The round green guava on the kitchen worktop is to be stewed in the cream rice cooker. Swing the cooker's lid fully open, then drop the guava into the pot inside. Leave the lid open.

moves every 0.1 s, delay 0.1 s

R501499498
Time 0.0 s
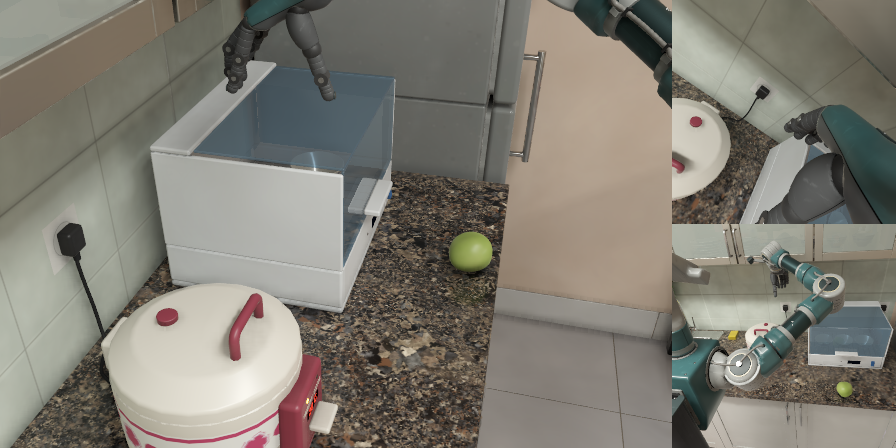C533 R486579444501600500404501526096t515488623i521606624m504606625r487607622l472604602e580551479

R501504495500500501500t500506501i500494501m500494500r500494500l500496502
R500511489t500511501i500489501m500488500r500488500l500491504
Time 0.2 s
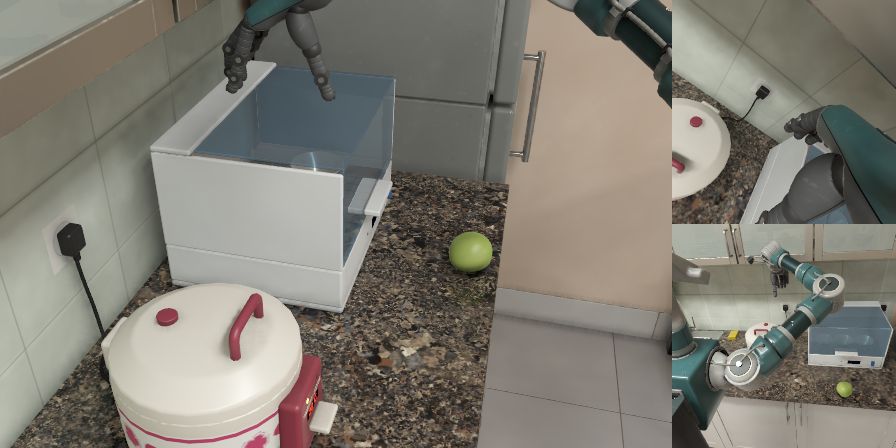C533 R486579444501600500404501526096t515488623i521605624m504606625r487607622l472604602e580551479

R498521481501500502500t500511501i500488501m500488500r500488500
R496528474502500504500t500512500i500488500m500488500r500488500
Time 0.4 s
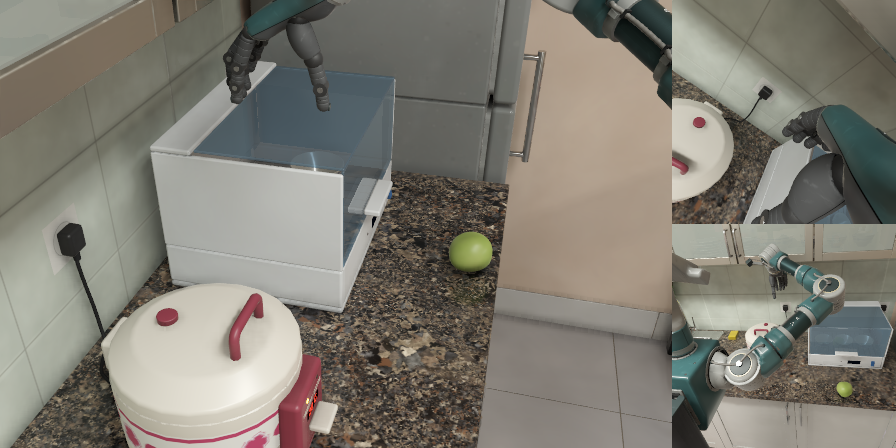C533 R486582441500600500404500527086t515496624i521597626m504598625r487598622l472598605e580552480

R495535469501500505500t500512500i500489500m500488500r500488500l501495503
R495540466501500505500t500512500i500489500m500488500r500488500l501491503
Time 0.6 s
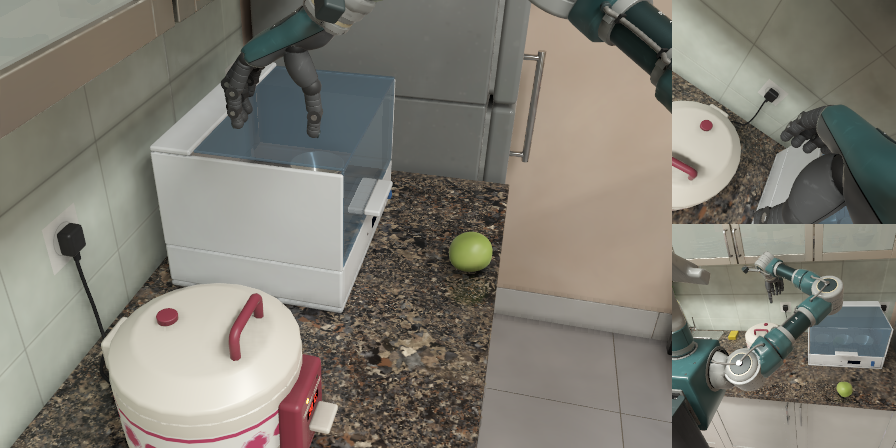C533 R485589436497600502404496527073t515502624i521590626m504591625r488591622l472596606e578553479

R495541464501500505500t500512500i500489500m500488500r500489500l501487503
R495541464502500506500t500507500i500497500m500499500r500495500
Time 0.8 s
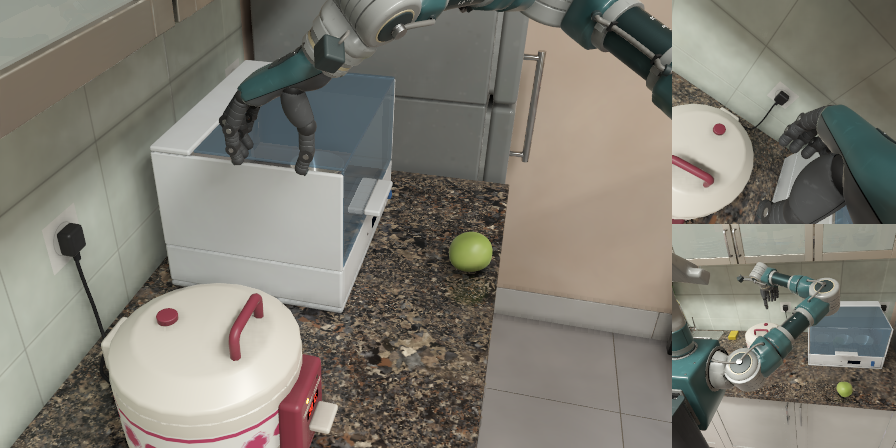C533 R483598429493600502404493526058t515510624i521583626m504583625r488583622l473590609e574556478

R495543467502500506500t501522497i500490499m500496499r500496500l500493500
R494545470501500505500t500501500i500498500m500497500l500498500e478514487
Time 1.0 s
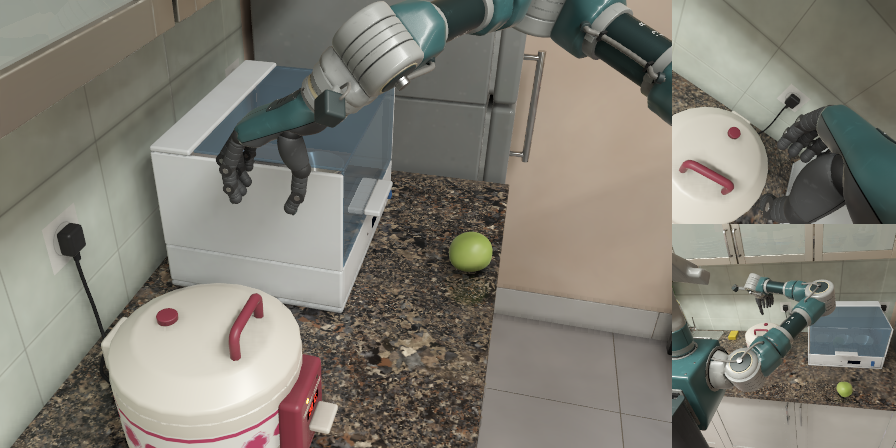C533 R482607421488599504404488526050t515515624i521580626m504581625r488580622l473583609e570558476

R493543476t500508499i500493499m500494499l500498500e480516488
R493540483501499502500t499491501i500502500m500498500e483520491
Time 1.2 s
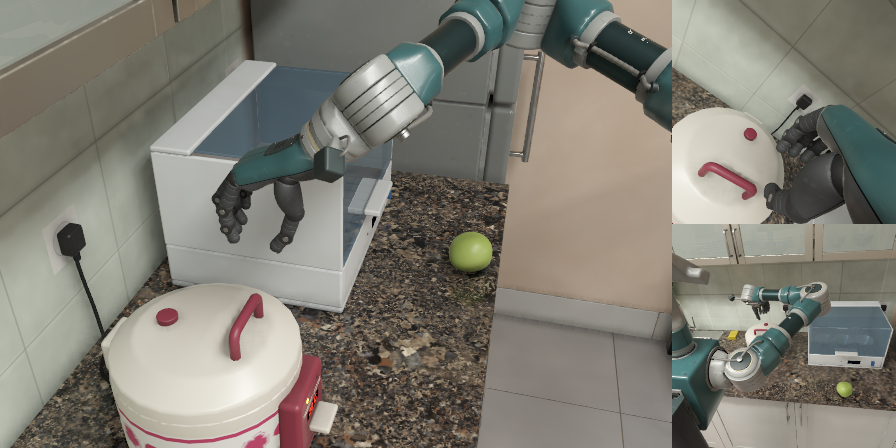C533 R480617416485599504405485526039t515523624i521575625m504578625r488578622l473581609e565561473

R494533492501500502500e489518495
R496523497
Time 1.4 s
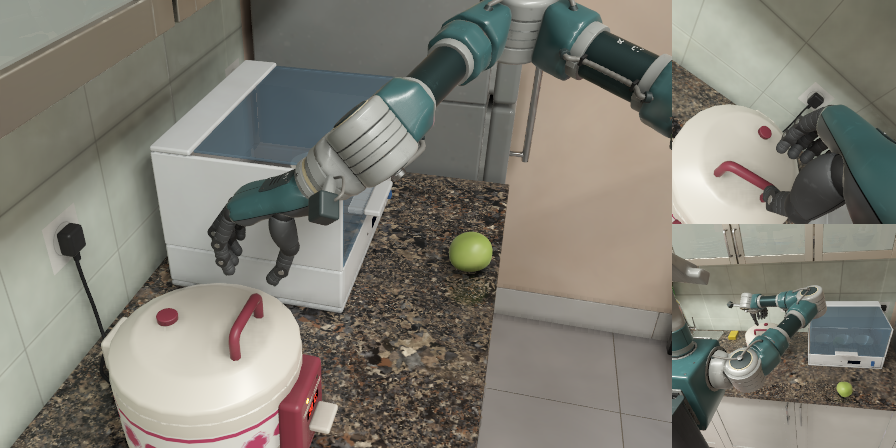C533 R478625413484599505405484526040t515520624i521575625m504576625r488578622l473580609e561565471

R498512499
hold
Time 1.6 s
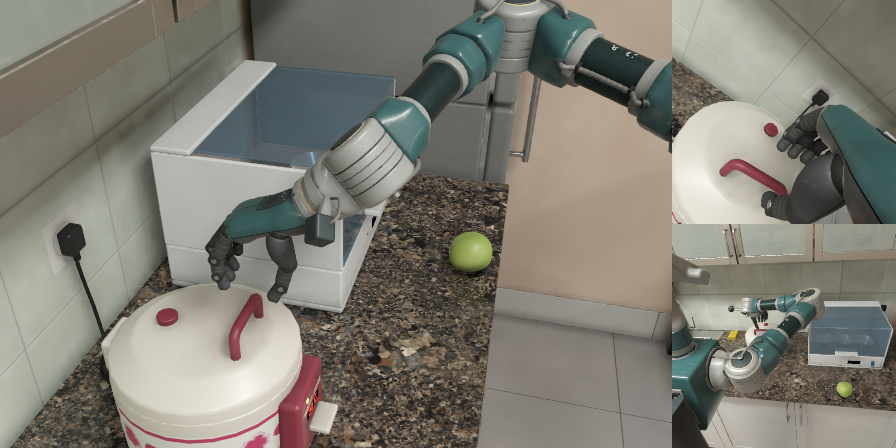C533 R477630413484599505405483526045t514517624i521577625m504577625r488578622l473580609e560568470

R501500498
hold
hold
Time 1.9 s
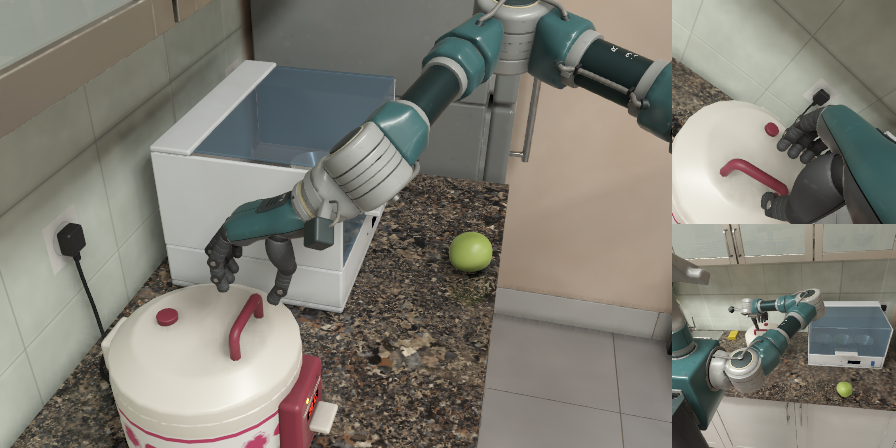C533 R477630413483598505405483526046t514516624i521577625m504577625r488578622l473580609e559569470

hold
hold
R502499497
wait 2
